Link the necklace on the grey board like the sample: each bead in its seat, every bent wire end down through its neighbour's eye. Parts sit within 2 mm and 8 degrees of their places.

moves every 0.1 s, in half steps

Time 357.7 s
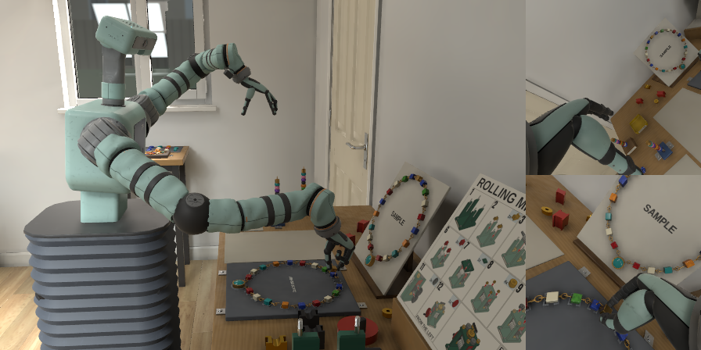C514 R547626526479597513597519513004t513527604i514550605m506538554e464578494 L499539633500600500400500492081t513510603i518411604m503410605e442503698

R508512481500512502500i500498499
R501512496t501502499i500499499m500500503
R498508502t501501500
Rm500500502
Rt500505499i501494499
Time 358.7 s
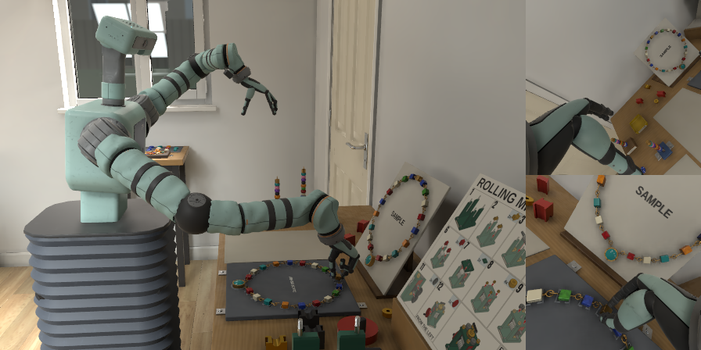C514 R549629524479597514598520508003t513527604i513550605m506537555e464578496 L499539633500600500400500492081t513510603i518411604m503410605e442503698

Ri500497499m500500501
R498496502t500502499m500500502
Rt500502500i500498500m500500503
Rt500501500m499500503
Ri500499500
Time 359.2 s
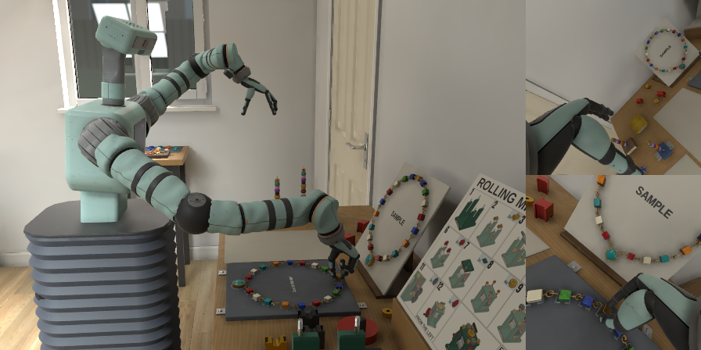C514 R549629524479597513598520508005t513526604i513550606m506537558e464578496 L499539633500600500400500492081t513510603i518411604m503410605e442503698

R498498502500496498500m500500502
R498502502503490496500m500500502
R498504502t500501500
R498504500
R498502498m500500501
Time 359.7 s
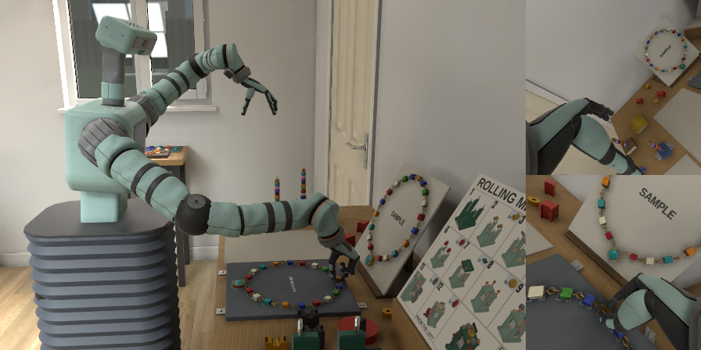C514 R549631524480597514597519513005t513526605i513551606m505537560e464579496 L499539633500600500400500492081t513510603i518411604m503410605e442503698

R498500498496500499500
R498498502484498499500
R497498505472498498500
R501496506478498495500
R501498504491498492500
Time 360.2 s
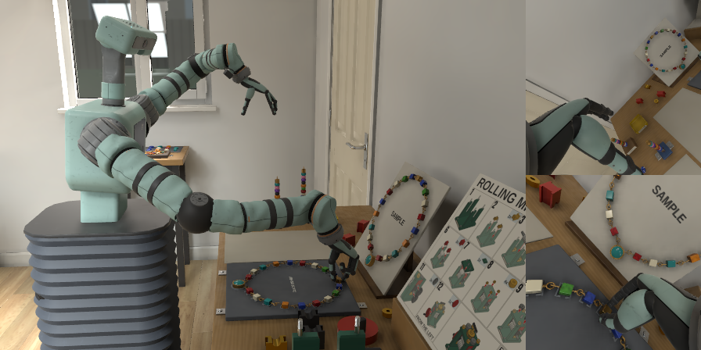C514 R549631524481598499598519511005t513526605i513551606m505537561e465578497 L499539633500600500400500492081t513510603i518411604m503410605e442503698

R496500501501500478500
R490500498504500464500
R490498498501500474500
R494496501502500490500
hold
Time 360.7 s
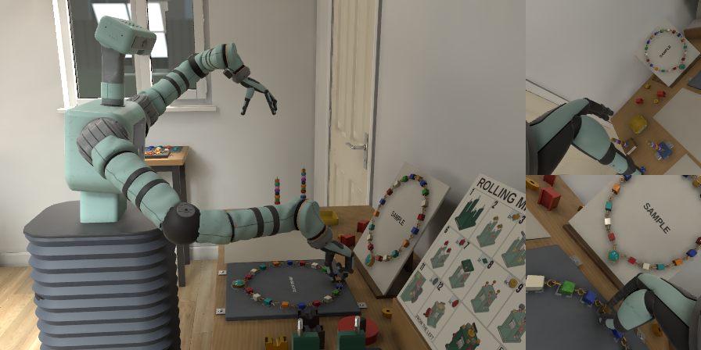C514 R549632524500600500599500511005t513526605i513550606m505537561e458582491 L498539633500600500400500492081t513510603i518411604m503410605e442503698

R500498502
hold
Rt499501500
Rt500501500
Rt500499500i500501500
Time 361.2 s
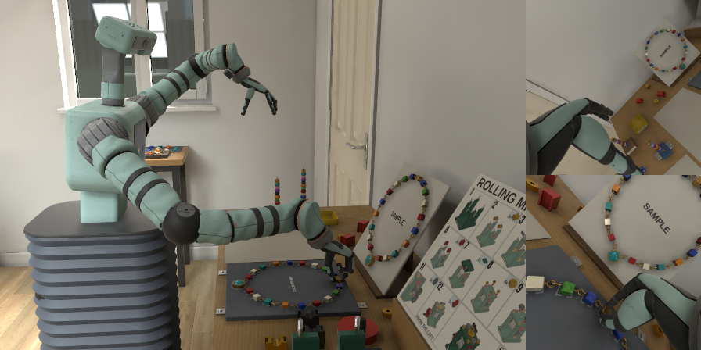C514 R549632524500600500599500511006t513525605i513550606m505537561e458582491 L499539633500600500400500492081t513510603i518411604m503410605e442503698

Ri500502500
Rt500498500i499503500
Rt500497500i499503500
Rt500495500i499507500
Rt500498500i500505500m500500501
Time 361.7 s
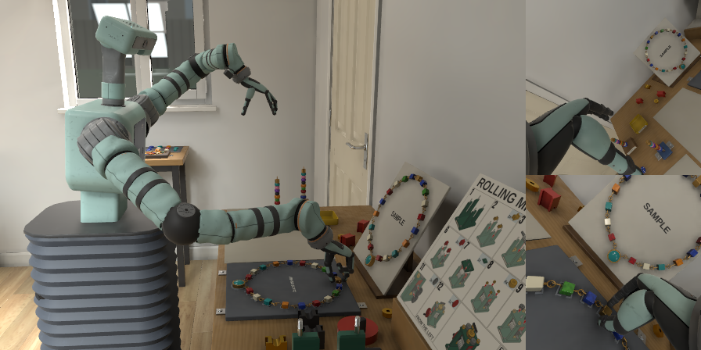C514 R549632524500600500599500511011t513522605i513554606m505537561e458582491 L499539633500600500400500492081t513510603i518411604m503410605e442503698

hold
hold
Ri500500499
Rt500501499
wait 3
R498482502
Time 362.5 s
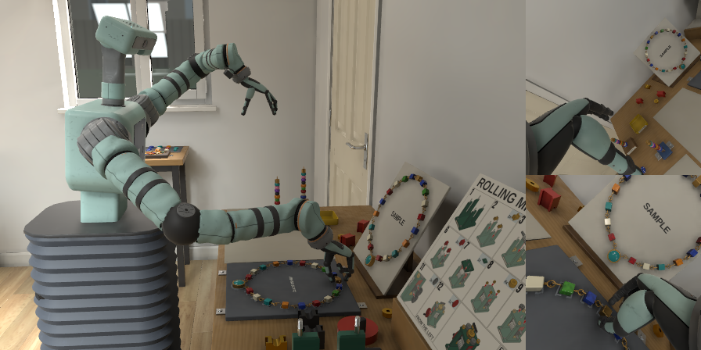C514 R549632524500600500599500511012t513522604i513557605m505537562e458582491 L499539633500600500400500492081t513510603i518411604m503410605e442503698

R496468497
R488468481
R479474465
R476484460
R479492463
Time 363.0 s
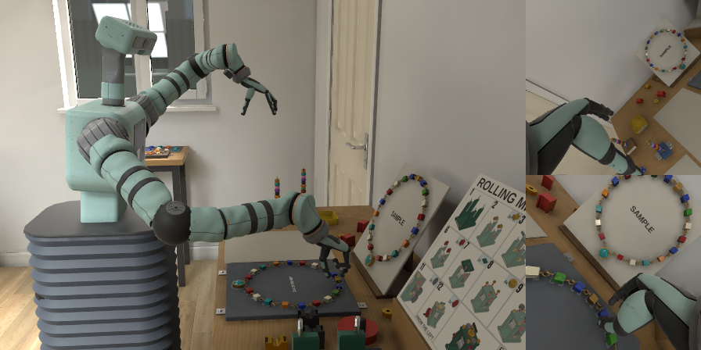C514 R545626517501600500599499511012t513522604i513557605m505537562e455580485 L499539633500600500400500492081t513510603i518411604m503410605e442503698

R486496479
R495496495
hold
hold
R482434500500498500500t500495500i500504500
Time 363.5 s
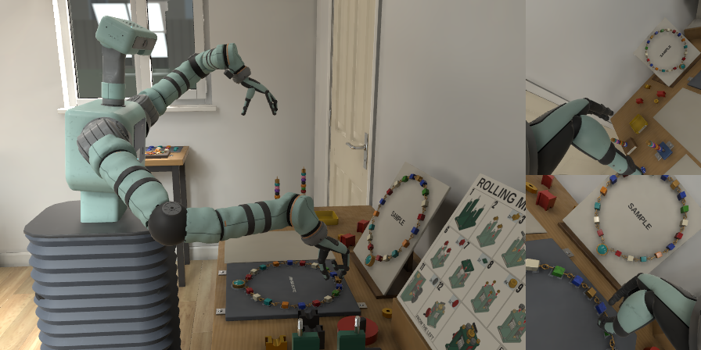C514 R544624515500600500599500512012t513522604i513557605m505537562e453579483 L499540633500600500400500492081t513510603i518411604m503410605e442504698

R462382496500494500500t500490500i500510500
R438412493500490500500t500487500i500513500
R420466493500488502500
R414492492500488502500
R418498491500488502500
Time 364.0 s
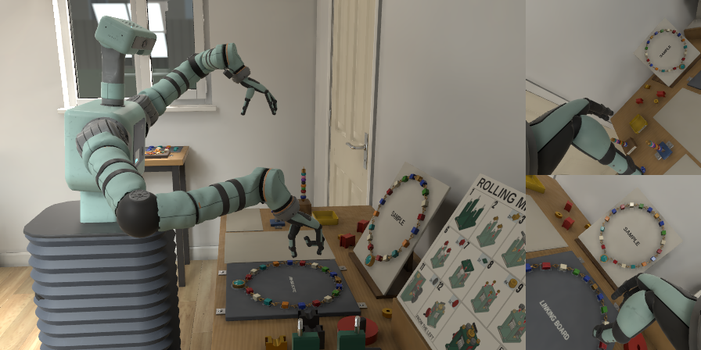C514 R525610513501600500598500521032t513509604i513570605m505537562e442569469 L499539633500600500400500492081t513510603i518411604m503410605e442504698

R436498495500490502500
R458496497502492500500
R478496499
hold
hold
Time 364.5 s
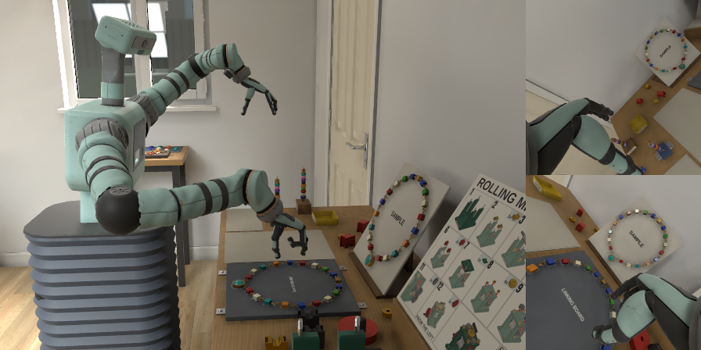C514 R518610512500600500597500525033t513508604i513570605m505537562e434566464 L499539633500600500400500492081t513510603i518411604m503410605e442504698

R498498502
hold
hold
hold
hold
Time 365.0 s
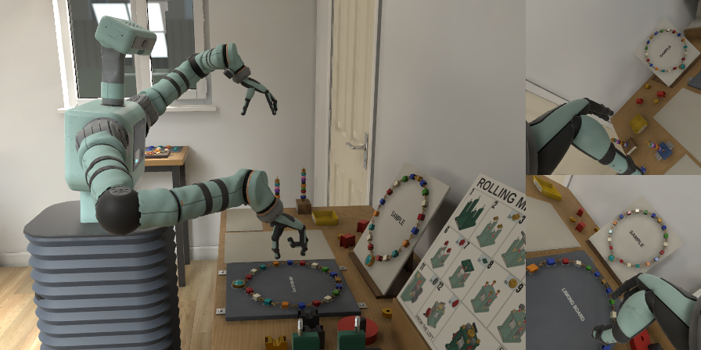C514 R518610512500600501597500525033t513508604i513570605m505537562e434566464 L499539633500600500400500492081t513510603i518411604m503410605e442504698

hold
hold
hold
hold
hold
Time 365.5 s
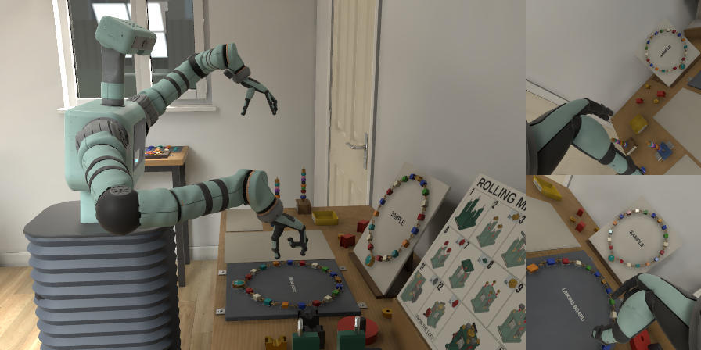C514 R518610512500600500597500525033t513508604i513570605m505537562e434566464 L499539633500600500400500492081t513510603i518411604m503410605e442504698

done
